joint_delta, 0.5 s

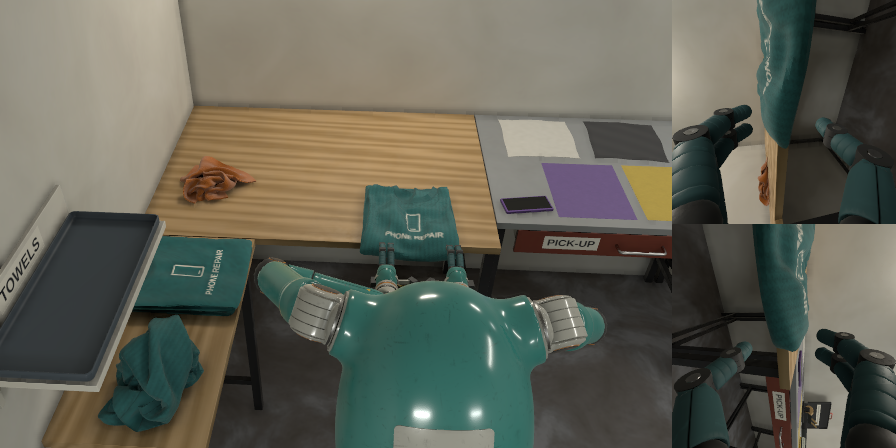R joints 59 44 -66 124 -32 -86 86, 541 -104 812, 98 1 -22, 22 0 98, 71, tips 0 -45 146, 12 44 147, -12 43 147. L joints 78 44 -87 120 -24 -96 103, 547 82 808, 98 -1 -20, -20 0 -98, 71, tips 0 45 146, 12 -43 147, -12 -44 147. Torso joints 387. Base. Camera -851 167 2074, 77 3 -63, 4 -100 0

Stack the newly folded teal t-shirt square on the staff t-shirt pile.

R521496518439526550511501t500499500i500501500m500501500 L515497507435519560519501t500501500i500499500m500499500 B500500500
